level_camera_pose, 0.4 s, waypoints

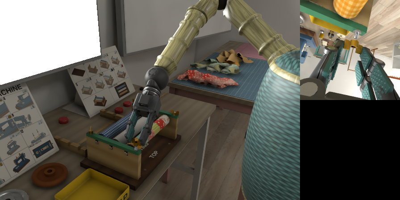R -23 467 750, -27 57 -78, 94 0 -33, 34. Base. Camera 1394, 2 41 91, 100 -4 0
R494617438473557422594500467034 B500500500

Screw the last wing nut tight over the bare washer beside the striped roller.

R494617438473557423594500467008
